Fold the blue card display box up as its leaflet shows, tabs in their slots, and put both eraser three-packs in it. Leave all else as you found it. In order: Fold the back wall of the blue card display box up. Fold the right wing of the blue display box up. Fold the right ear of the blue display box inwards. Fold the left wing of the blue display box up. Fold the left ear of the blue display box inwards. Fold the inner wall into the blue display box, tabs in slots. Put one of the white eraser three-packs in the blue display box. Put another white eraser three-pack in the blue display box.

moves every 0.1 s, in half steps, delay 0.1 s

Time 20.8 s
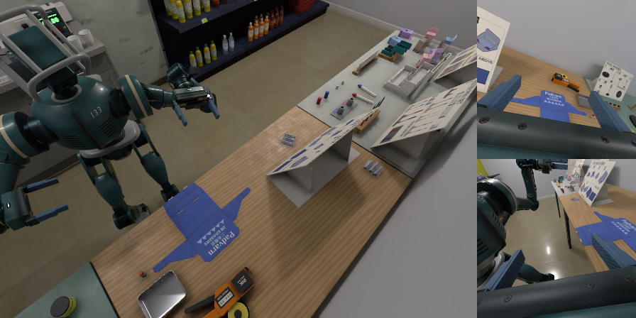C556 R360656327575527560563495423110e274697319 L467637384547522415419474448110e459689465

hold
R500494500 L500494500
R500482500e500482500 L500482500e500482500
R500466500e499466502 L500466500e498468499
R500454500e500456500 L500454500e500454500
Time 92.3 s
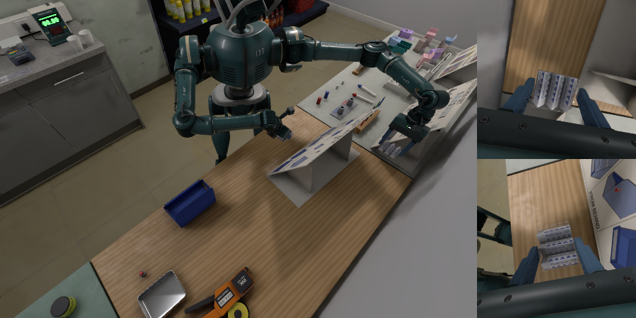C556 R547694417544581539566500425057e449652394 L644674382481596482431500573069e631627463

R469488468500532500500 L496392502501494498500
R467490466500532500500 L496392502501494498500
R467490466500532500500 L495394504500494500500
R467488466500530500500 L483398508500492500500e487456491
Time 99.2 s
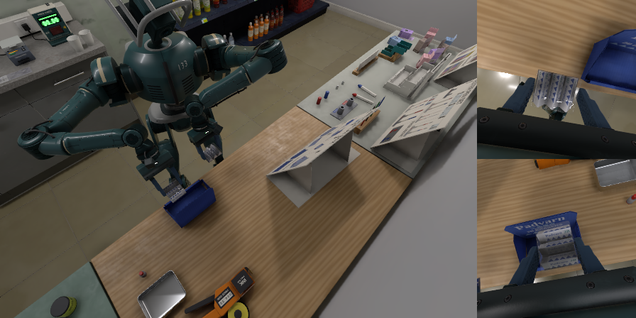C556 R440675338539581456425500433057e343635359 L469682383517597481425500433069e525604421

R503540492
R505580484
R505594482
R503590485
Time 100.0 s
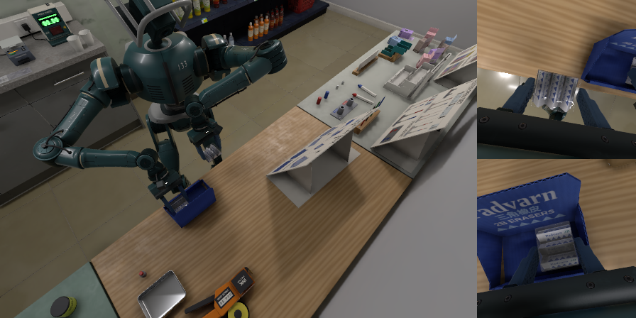C556 R441704334539581456425500434057e345648360 L469682383517597481425500433069e525604421

R499536502
R499526502
R500514500
hold
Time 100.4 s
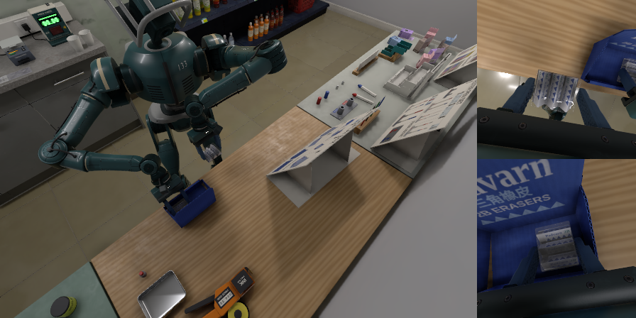C556 R441711334539581456425500433057e345652360 L469682383517597481425500433069e525604421

hold
R500502500
R500504500500500500510
R500502500502500501507
hold
R500494500
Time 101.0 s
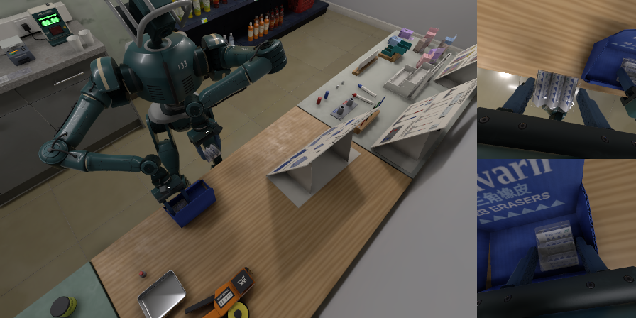C556 R441711334539581456425500433064e345652360 L469682383517597481425500433069e525604421

R500486500
R500466500
R499446502e493468496
R492430505
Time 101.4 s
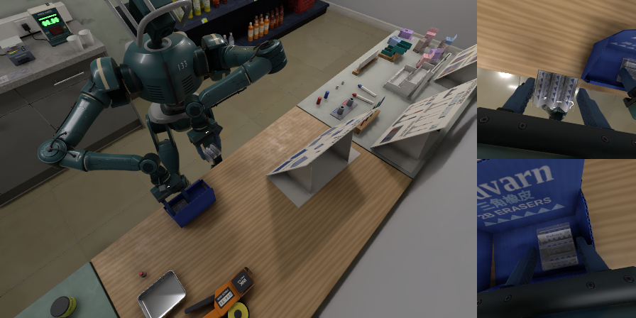C556 R441707334539581456425500434064e345651360 L469682383517597481425500433069e525604421

R484426506500500500460
R472440496498492499460
R464460481498484496460 L497500493
R459486468497476493460 L484506466
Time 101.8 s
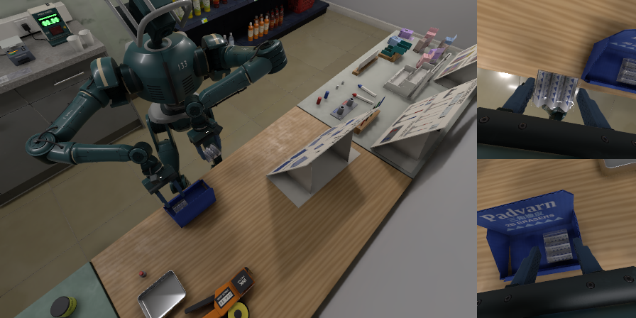C556 R437693335540581457427500432049e340643361 L469682383517597481425500433069e525604421

R458508458497470493460 L471514438
R454518453496468495500 L467518423
R454516453494470494500 L466518420498500499500
R456514454494470494500 L465516422
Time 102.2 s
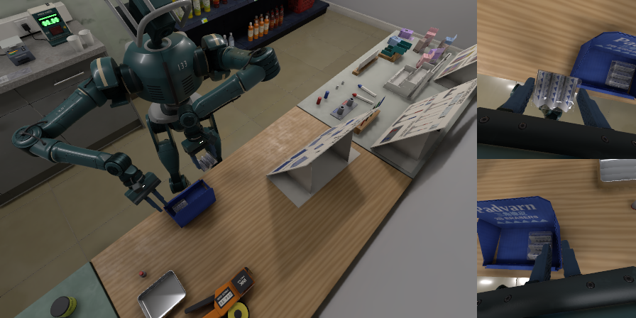C556 R427692326552578465443501418013e327642368 L464685371517597482426500433069e518607414

R456514457494470494500 L463516421
R473508473496482495500 L464516419
L469514427
L481508456
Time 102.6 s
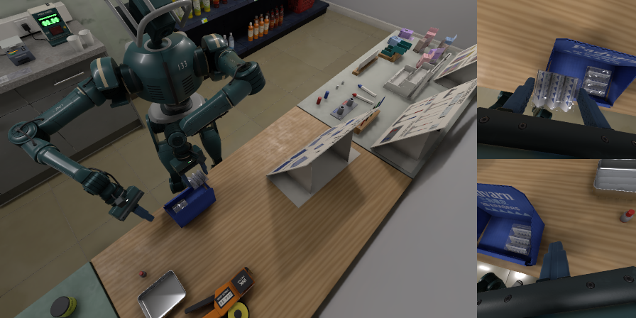C556 R419695318562574473460500409000e322643372 L456689354517597482426501433069e505614405

hold
hold
hold
hold
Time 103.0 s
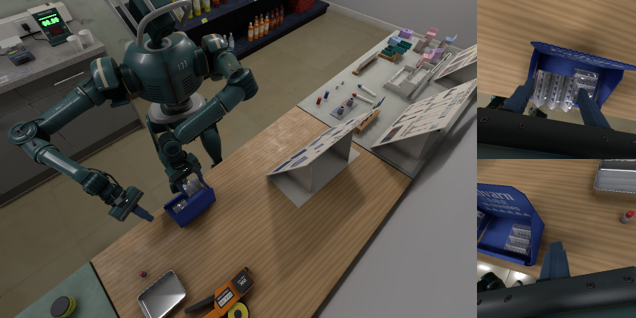C556 R419695318562574473460500408000e322643372 L453690348517597481426500433069e501616403

L500500500
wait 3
L506536499
L509570497
L507574497
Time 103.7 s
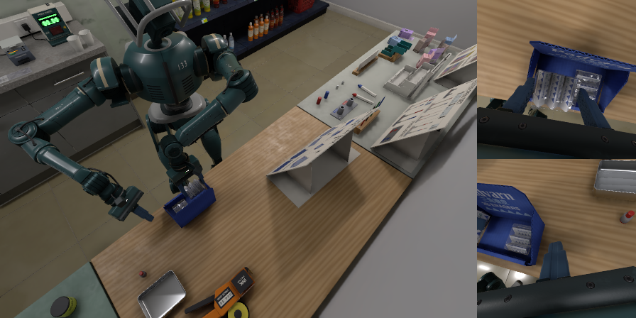C556 R419695318561574473460500408000e322643372 L454695348517597481426500433069e501617402

L503562499e491526492
L500550500498502499500e492518495
L500538500
L500530500
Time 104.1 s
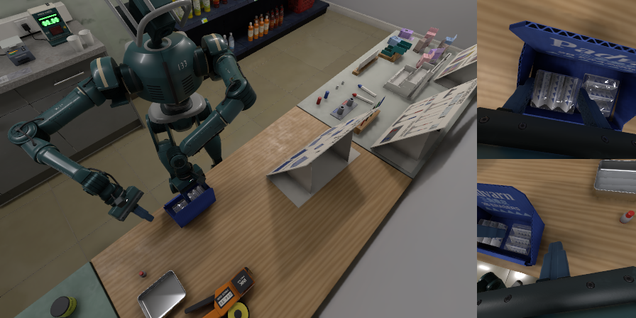C556 R419695318561574473460500408000e322642372 L454708348517597480425500434069e500624400

L500526500
L500514500
hold
hold
L501506503503500499510
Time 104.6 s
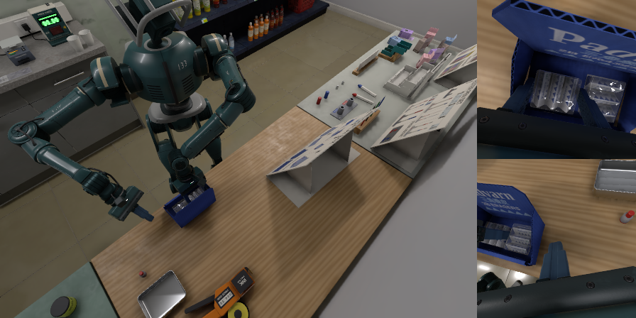C556 R419695318561574473460500408000e322642372 L454711348517596480425499434069e499627400

L501502503503500499506
L501498503
L499488502
L500464500
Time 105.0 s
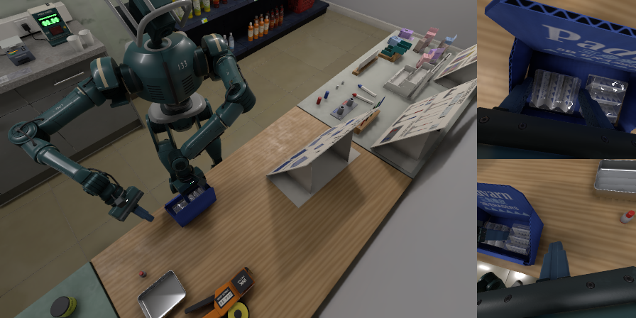C556 R419695318561574473460500408000e322642372 L455711348517597481425500434075e499627400

L499438502
L493416507
L489412517498500499460
L507448526489500491460
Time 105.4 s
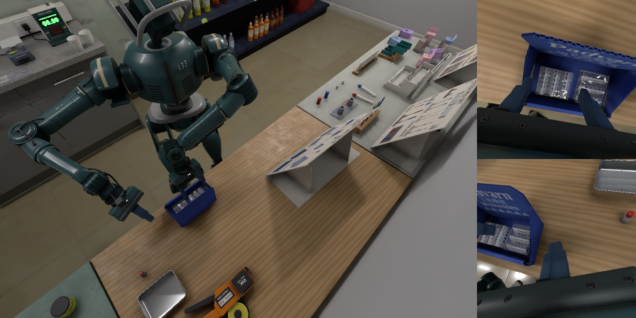C556 R419695318561574473460500408000e322642372 L454696349517596480425500434075e501620402

L529490533480500482460
L541510536478498479460
R502504501 L541512536476500477460
R508518510 L539512535476500477460
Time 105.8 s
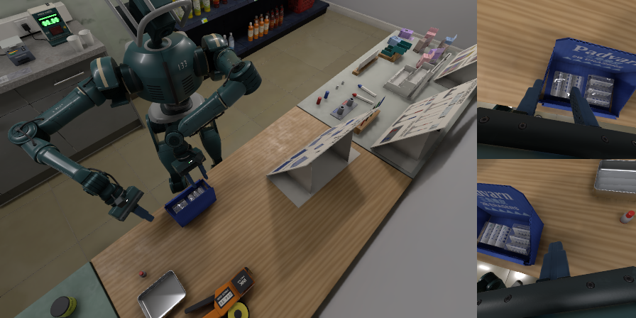C556 R419695318561574473460500408000e322642372 L460694357530590467425500433041e503611405

R515534517e509506494 L537514534476500477464
R520542518e513510492 L532522531479500481500
R518544516e513512492 L527536525482500484500e479510489
R513548513 L515562514e480540480
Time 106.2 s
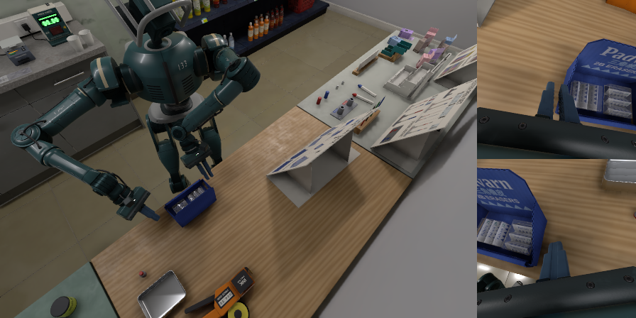C556 R423703321561574473460500408000e324644371 L467698364542577452425500434005e502609405

R510546511 L501578503498500496500e492574476
R516530515 L486556488e493564481
R525512521 L475522479
R521502519 L477502480
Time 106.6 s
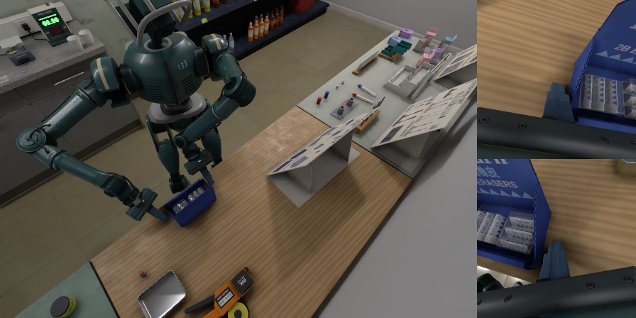C556 R426711325561574473460500408000e326647369 L467711363545574450425500433000e499621401

R513500513 L484500487
hold
hold
hold
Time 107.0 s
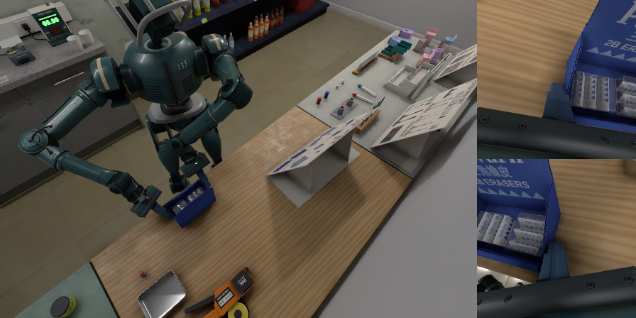C556 R428711327561574473460500409000e328648368 L464711361545574450425500434000e496622400

R502500501 L498500496
R498496499 L498496496
R485476486 L511476512
R468454472500500500540 L528452530500500500540
R456440472500500500540 L530440541500500500540
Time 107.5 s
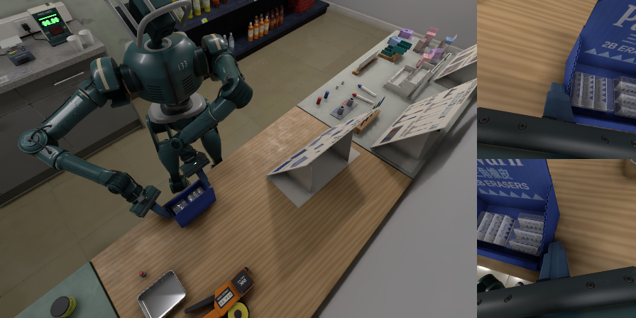C556 R427709326561574473460500408000e327647369 L465709361545574450425500434000e497620401

R449436479500500500540 L526438548500500500540
R448436480500500500540 L524436551500500500540e531444532
R447436479500500500540 L523436553500498500540
R447436479500500500540 L523436553500498500540
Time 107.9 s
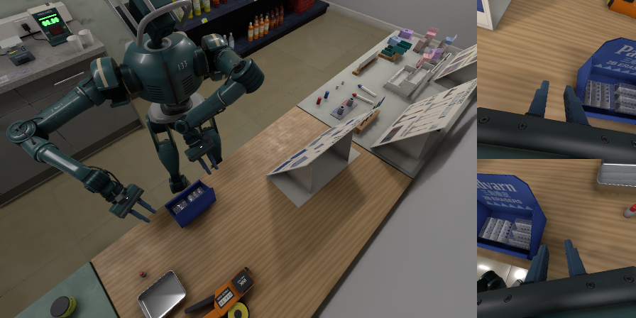C556 R416695321561574473460500409031e319641374 L471695371544574449425500434030e506609407

R450442482502500501540 L522440548503500499540
R470462488 L514464530503500499532
R491488496 L505490510
hold
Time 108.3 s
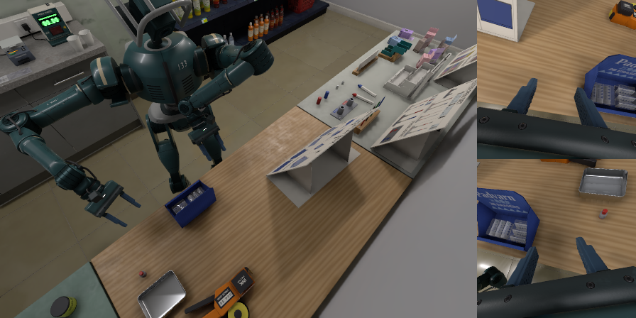C556 R406683317561574473460500408067e314638379 L475683381544574450425500434066e513600415

hold
L500500500
hold
hold
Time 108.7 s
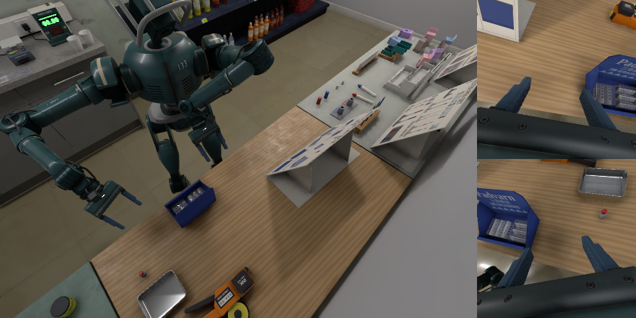C556 R406683317561574473460500408080e314638379 L475683381544575450425500434080e513600415

hold
hold
hold
hold
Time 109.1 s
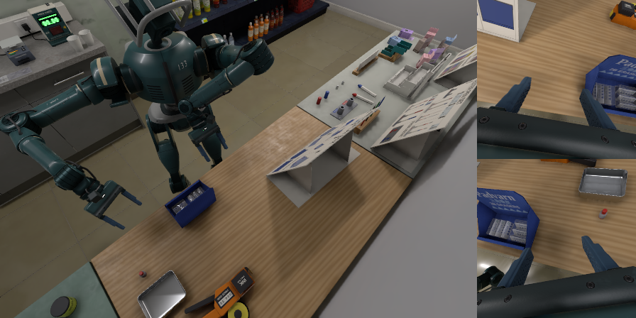C556 R406683317561574473460500408080e314638379 L475683381544575450425500434080e513600415

hold
hold
hold
hold
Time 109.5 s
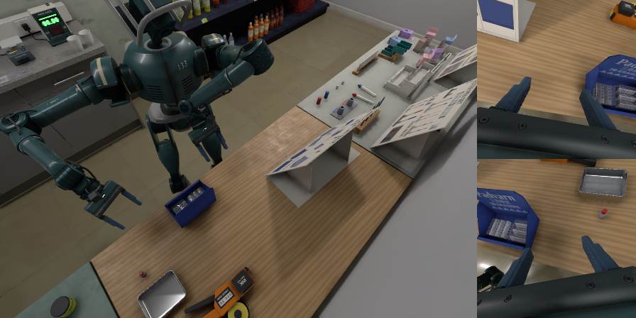C556 R406683317561574473460500408080e314638379 L475683381544575450425500434080e513600415

done
